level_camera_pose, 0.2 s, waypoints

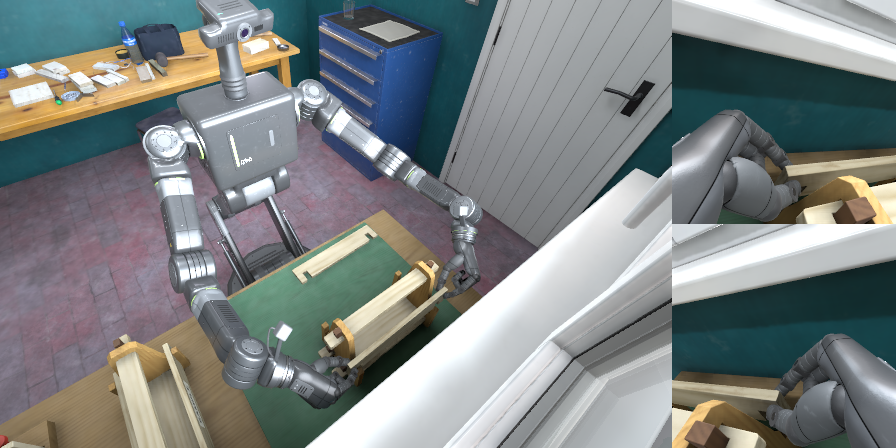R 37 721 219, 66 56 50, 60 0 -80, 2, tips 16 35 124, 17 57 125, 6 45 62, -10 43 56, -22 42 51. L 282 720 405, -66 56 -50, -60 0 80, 1, tips 16 -35 124, 17 -58 125, 7 -45 63, -10 -43 56, -22 -42 51. Base. Camera 880, 1 75 66, 100 -1 0
R509680305566556550560500420002t500500500i500500500m500500500r500500500l500500500 L570680351434556450440500580001t500500500i500500500m500500500r500500500l500500500 B500500500

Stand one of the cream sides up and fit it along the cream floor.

R509681305566556550560500420000t502510497i501491497m500499500r500499500 L570681351434556450440500580000t502490497i501509497l501501501
